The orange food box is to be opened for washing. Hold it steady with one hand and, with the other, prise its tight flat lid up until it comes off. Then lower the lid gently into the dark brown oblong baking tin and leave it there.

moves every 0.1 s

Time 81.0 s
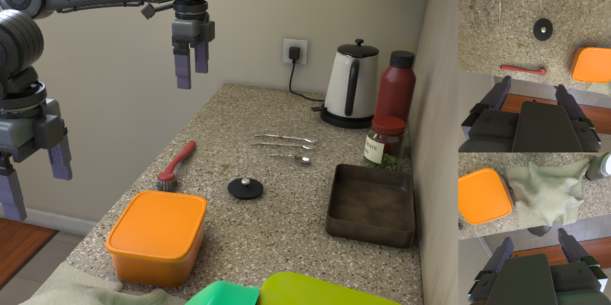C529 R433595385500600500470500404094e343552394 L481587485500600500470500405094e395546498

R500500500500500500460 L500500500500500500460
R501499500499500498460 L501499499500500498460
R504498499497499494460 L501498498499499494460
R506496498496499489500 L501498496498499490500
R507494497495498486460 L502497494497499487460
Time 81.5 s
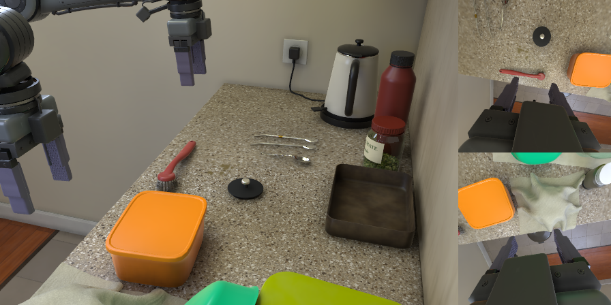C529 R435593384512599495471499404070e340553392 L481586483511599498471502404057e392548500

R509493498495498484460 L503495494496499485460
R510493498495497483460 L504494493495499485460
R510493498496497483460 L503494493494500486460
R511491498498496483466 L503494492493501486500
R511491499499495483500 L503494491492501486500
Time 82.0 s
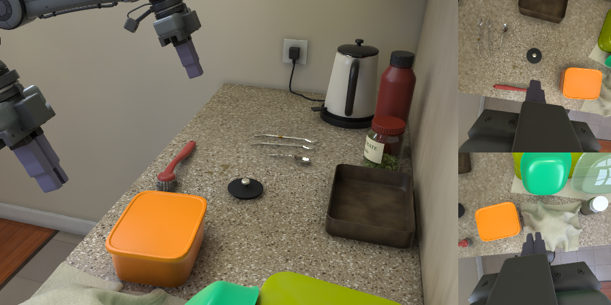C529 R440589383543590490478500403000e328554385 L483583479538592488472499404000e381552508

R510491500500495483500 L502493491491502487500
R510490499501494483500 L501493490490503488500
R510490500501493484500 L501493490489503489500
R511490501502492484500 L501492489489504490500
R511489500504491485500 L501492488488506491500e490501487
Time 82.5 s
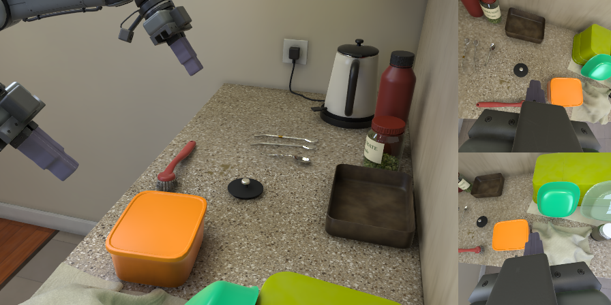C529 R446583383569572500492508401000e319554391 L484579473554577467464486408000e371554510

R510489501506489487500 L500492488487507494500e496499482
R511488502507488489500 L499492488487507496500e503498480
R511488502507487491500 L499492486487508498500
R510489503508486494500 L498493486487509501500
R510489503509485498500 L498493486487509503500e523496501
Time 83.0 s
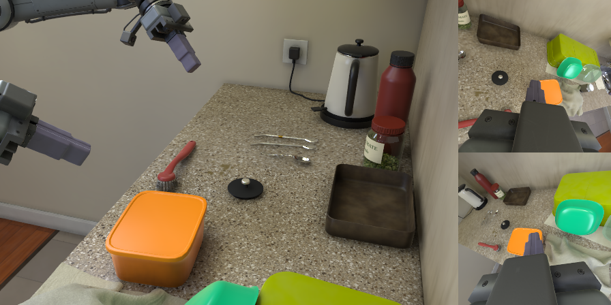C529 R452577384577558527518521404000e327554392 L483574466551563441450466420000e374553501

R510489503510485502500 L498493487488509505500e525496513
R510489502509486505500e539490461 L497494488490509508500e527496521
R510490502508487509500e538485455 L496495488491508510500e528494523
R508492501508489512500e538480455 L496496488491508511500e527492527
R508493500507491514500e537476459 L496496489492507512500e527490533
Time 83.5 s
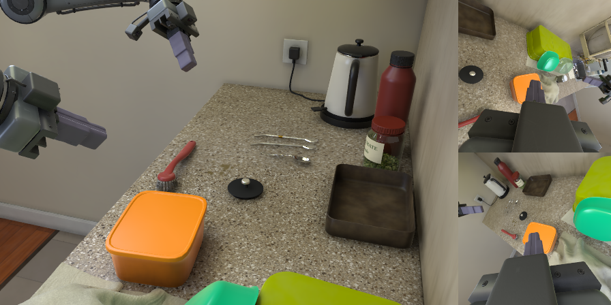C529 R456572385562560551534539414000e346548371 L481572459532558425447445435000e388550512

R508494500506494516500e536473463 L496497490494506513500e527488535
R508494500505496517500e533469463 L496499490495506514500e527485531
R507496500504498517500e530466464 L496500491496505514500e527484525
R507498499503500517500e529464469 L496501492496504515500e525483520
R507500500503501517500e529464477 L495502492496504515500e525483515
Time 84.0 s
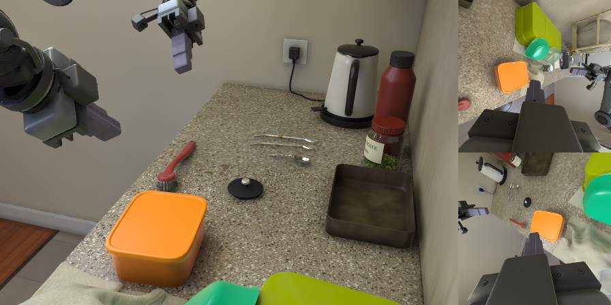C529 R461569385535571561522557421000e364531352 L478571454507555417460425447000e403542527

R507501500503503517500e530465485 L496503493497503515500e524482510
R505504500503504517500e528469492 L497504494498502515500e523482507
R503507502503505517500e526472498 L497505494499502515500e523482505
R502508502502506516500e522477501 L497505496499502514500e521483502
R501507501501505513500e519481503 L498504498499501513500e518484501
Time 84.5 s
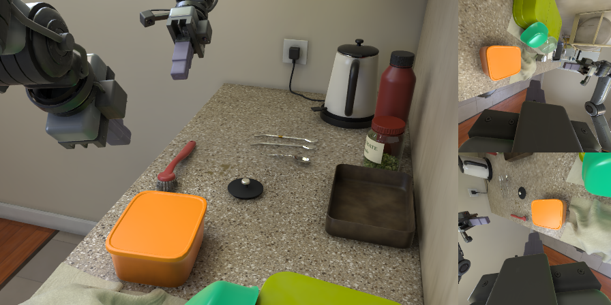C529 R463573386518576563495564424000e379514348 L477574451489552415481415451000e415532531

R499506501501504510500e514486504 L498504498499501511500e515486499
R499504501501504508500e510490504 L498503499500500508500e511490499
R499503501501503505500e507494502 L499502499500500505500
R500501501
hold
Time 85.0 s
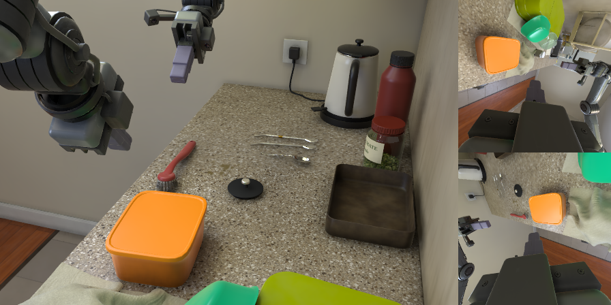C529 R463574386513576563485565425000e383509349 L476575450483550415490413451000e420527530

hold
hold
R500502500 L500501500
R500505500e501505501 L500505500e499506501
R500510500e501510501 L499511500e500512501
R499515500e501515500 L499516500e500517501
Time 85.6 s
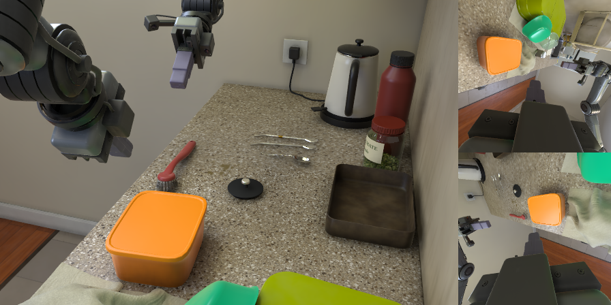C529 R463578386513576563485565425000e383512350 L476578450483550415490413451000e420530530

R500519500e501518500 L500519500e500518500
R500524500e501520502 L500523500e501519499
R500524501e501519502 L500523500e501519499
R500520500e501518501 L500520500e500519500
R500518499e501518500 L501519500e500519500
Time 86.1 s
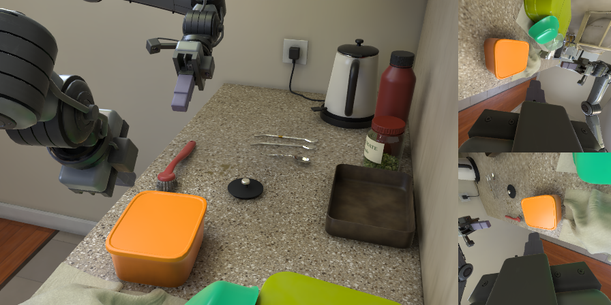C529 R463590386513576563485565425000e384522350 L476590450483550415490413451000e420540530

R500518500e500518500 L500518500e500519501
R500517500e500518500 L500517500e500519501
R500519500e501518500 L500519500e500519500
R500519500e501518500 L500519500e500519500
R500518500e501518500 L500518500e500519500
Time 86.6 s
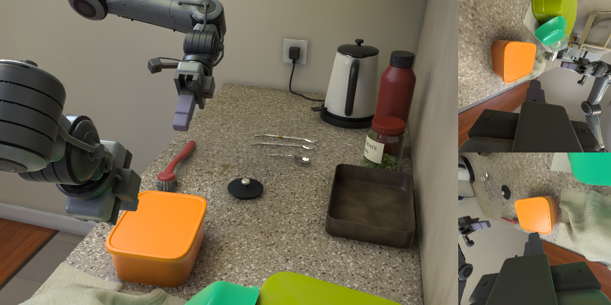C529 R463599386513576563485565425000e384533350 L476600450483550415490413451000e420550530

R500517500e500519500 L500518500e500519501
R500518500e500518500 L500518500e500519501
R500520500e501518500 L500519500e500519500
R500519500e501519500 L500519500e500520500
R500518500e501519500 L500519500e500520500
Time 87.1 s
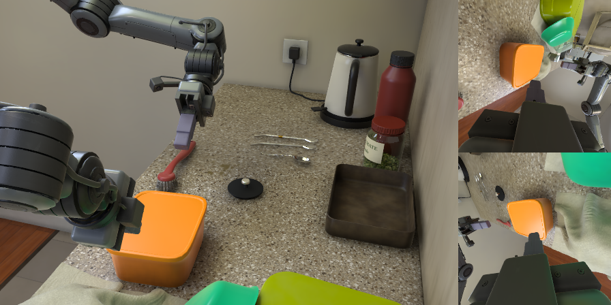C529 R463611386513576563485565425000e384543350 L476611450483550415490413451000e420561530

R500519500e501519500 L500519500e500520500
R500519500e501519500 L500519500e500520500
R500519500e501519500 L500519500e500520500
R500519500e500519500 L500519500e500520500
R500519500e500519500 L500519500e500520501
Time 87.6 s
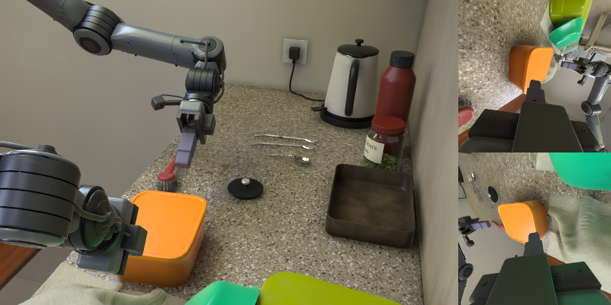C529 R463621386513576563485565425000e384554350 L476622450483550415490413451000e420572530

R500519500e500519500 L500519500e500520501
R500517500e500519500 L500517500e500520501
R500514500e500518499 L500514500e500520502
R500509500e500513499 L500509500e500514502
R500504500e500506500 L500504500e500506501
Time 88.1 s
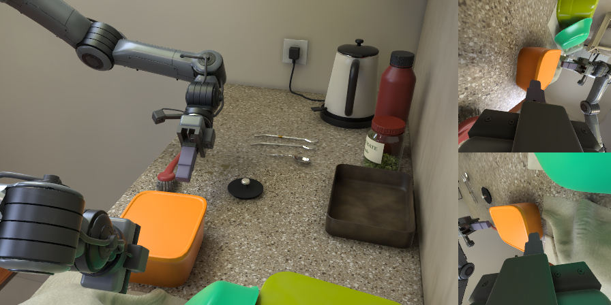C529 R463629386513576563485565425000e383564350 L476629450483550415490413451000e420582530

R500501500 Le500501500
hold
hold
hold
R500507503 L500506498
R500514506500500501500e503498503 L499512495499500500500e502498500
